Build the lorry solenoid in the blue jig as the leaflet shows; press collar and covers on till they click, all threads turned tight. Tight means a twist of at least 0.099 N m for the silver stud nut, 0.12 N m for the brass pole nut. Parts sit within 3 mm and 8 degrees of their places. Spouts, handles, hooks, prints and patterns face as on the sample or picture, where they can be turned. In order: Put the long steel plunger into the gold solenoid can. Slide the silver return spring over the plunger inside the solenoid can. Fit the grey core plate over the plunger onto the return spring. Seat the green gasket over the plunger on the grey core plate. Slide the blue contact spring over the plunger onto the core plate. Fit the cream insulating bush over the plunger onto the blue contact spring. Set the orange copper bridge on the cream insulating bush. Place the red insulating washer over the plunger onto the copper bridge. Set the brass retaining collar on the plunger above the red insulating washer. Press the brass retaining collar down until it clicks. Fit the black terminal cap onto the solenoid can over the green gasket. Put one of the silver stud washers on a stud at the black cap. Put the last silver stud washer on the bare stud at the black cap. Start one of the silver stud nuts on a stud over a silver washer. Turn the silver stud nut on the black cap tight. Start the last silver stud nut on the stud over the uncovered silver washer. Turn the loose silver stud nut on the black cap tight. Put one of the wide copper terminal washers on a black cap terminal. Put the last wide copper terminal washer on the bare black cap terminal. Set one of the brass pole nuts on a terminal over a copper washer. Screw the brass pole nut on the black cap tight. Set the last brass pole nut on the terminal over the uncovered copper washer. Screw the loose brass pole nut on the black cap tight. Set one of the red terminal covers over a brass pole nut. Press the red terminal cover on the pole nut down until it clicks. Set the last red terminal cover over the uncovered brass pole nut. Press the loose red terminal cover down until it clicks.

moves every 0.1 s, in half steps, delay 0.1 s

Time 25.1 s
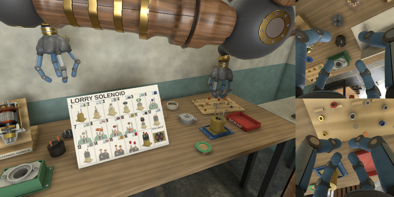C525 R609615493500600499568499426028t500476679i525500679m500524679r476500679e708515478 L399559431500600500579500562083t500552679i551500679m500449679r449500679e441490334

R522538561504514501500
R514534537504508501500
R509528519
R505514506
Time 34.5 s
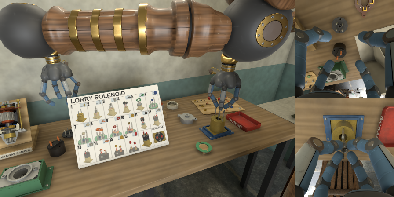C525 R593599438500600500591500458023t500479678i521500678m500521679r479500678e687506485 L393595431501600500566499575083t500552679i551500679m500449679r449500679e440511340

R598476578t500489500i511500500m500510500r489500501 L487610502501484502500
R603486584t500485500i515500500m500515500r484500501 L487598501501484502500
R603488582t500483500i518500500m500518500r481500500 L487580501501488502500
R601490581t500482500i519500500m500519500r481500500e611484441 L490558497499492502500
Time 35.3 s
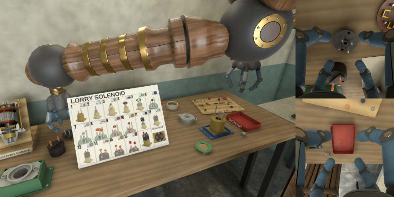C525 R633592472500600499591500458081t500449679i550500678m500550679r449500679e736495461 L388625432500600499553500585083t500552679i551500679m500449679r449500679e442527347

R537496530
R519498514
hold
hold
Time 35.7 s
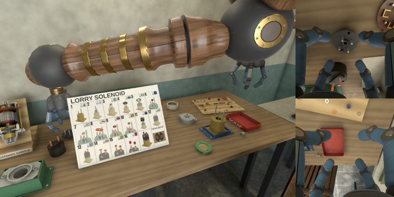C525 R640591477500600500591500458083t500449679i551500678m500551679r448500678e740495458 L388625432500600500553500584083t500552679i551500679m500449679r449500679e442527347

hold
hold
hold
L504494499
L505494497
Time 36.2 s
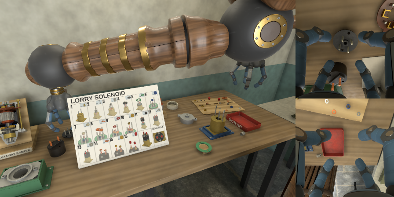C525 R640591477500600500591500458083t500449679i551500678m500551679r448500678e739494458 L388625432500600500554500584083t500552679i551500679m500449679r449500679e442527347

hold
L502496499
hold
hold
L504508499502512501500
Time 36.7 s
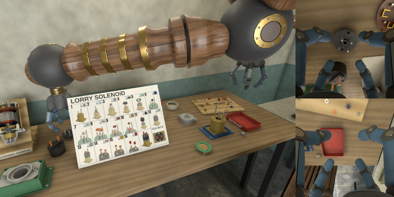C525 R640591477500600500591500458083t500449679i551500678m500551679r448500678e739494458 L389625432500600500554500584083t500552679i551500679m500449679r449500679e442526346

L504522499502522501500
L502534499500518500500
L502536499500512500500
L502536499
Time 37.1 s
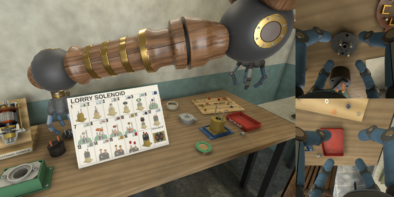C525 R640591477500600500591500458083t500449679i551500678m500551679r448500678e739494458 L389632432501600500564500577083t500552679i551500679m500449679r449500679e443530348

L502530499
L502522499
L502512499
L502506499
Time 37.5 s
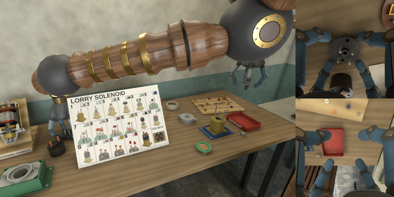C525 R640591477500600500591500458083t500449679i551500678m500551679r448500678e739494458 L389638432500600500564500576083t500552679i551500679m500449679r449500679e444533349

L502504499
hold
hold
Lt500497500i497500500m500503500r503500500
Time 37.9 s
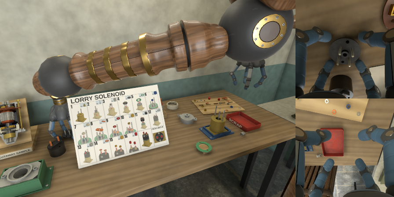C525 R640591477500600500591500458083t500449679i551500678m500551679r448500678e739494458 L389639432500600500564500576083t500552679i551500679m500449679r449500679e444534350

Lt500495500i495500500m500505500r505500500
Li495500500m500505500r505500500
Lt500495500i495500500m500505500r505500500
Lt500495500i495500500m500505500r505500500
Lt500495500i495500500m500505500r505500500
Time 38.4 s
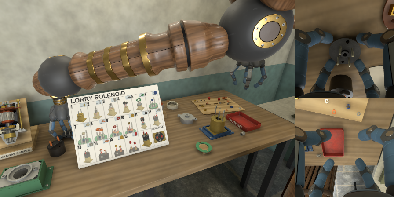C525 R640591477500600500591500458083t500449679i551500678m500551679r448500678e739494458 L389638432500600500564500577071t500546679i546500679m500454679r454500679e444534349

Lt500495500i495500500m500501500r501500500
Lt500501500i499500500
Lt500495498i492500497m500510497r509500497
Lt500489495i484500493m500519493r519500493
L502496499t500484493i478500490m500525490r525500490
L502490499t500484494i478500491m500523491r523500491
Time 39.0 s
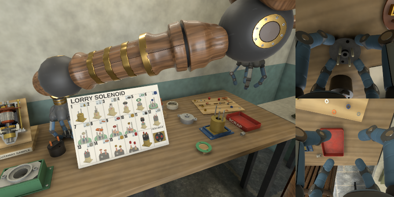C525 R640591477500600500591500458083t500449679i551500678m500551679r448500678e739495458 L389639432500600500564500577065t500542678i541500678m500458679r457500679e444534349

R504498499 L502484499i479500492
L502476499t500485495
L502468499
L502462499
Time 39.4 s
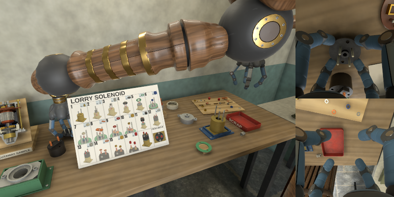C525 R640591477500600500591500458083t500449679i551500678m500551679r448500678e740494458 L389635432500600500564500576065t500542678i541500678m500458679r457500679e444532348

R502500499 L502462499
L502474499
hold
hold
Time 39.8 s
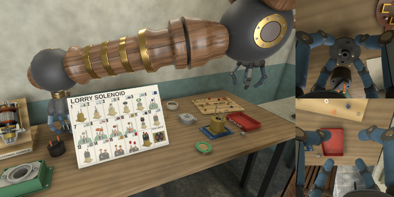C525 R640591477500600500591500458083t500449679i551500678m500551679r448500678e740494458 L389630432500600500564500576065t500542678i541500678m500458679r457500679e443529347

hold
R502498499 L502494499
R502490499e497496503 L502486499e504496509
R502476499e497480503 L502472499e504482509
R502462499e497464503 L503458497e502466509
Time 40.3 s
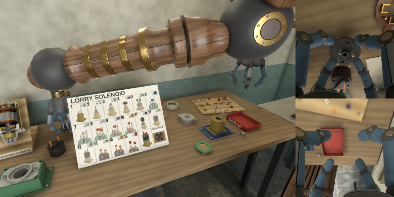C525 R640588478500600500591500458083t500449679i551500678m500551679r448500678e740492458 L389627432500600500564500576065t500542678i541500678m500458679r457500679e443527347

R503450497e497456503 L503448497e500456506
R503444497e498452501 L502442499e500452508
R502450499e497456503 L502446499e502456509
R504456499e497458503 L504450499e502458509
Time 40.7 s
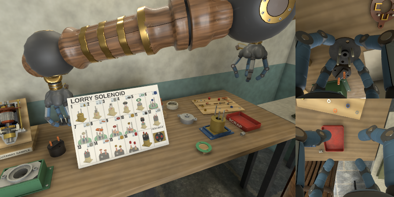C525 R640577477500600500591500458083t500449679i551500678m500551679r448500678e740482458 L389616432500600500564500577065t500542678i541500678m500458679r457500679e443517347

R504458499e497458503 L504452499t500485494m499523491e501458511
R502460499e494460505 L502456499e503460511
R502468499e494468507 L502466499e504466514
R502484499e496484505 L502482499
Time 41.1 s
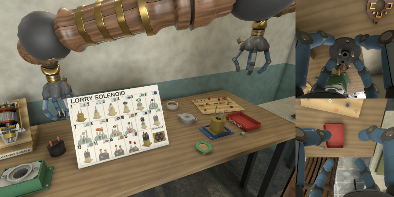C525 R640569477500600500591500458083t500449679i551500678m500551679r448500678e740473458 L389608432500600500564500576065t500542678i541500678m500458679r457500679e443508347

hold
hold
hold
hold
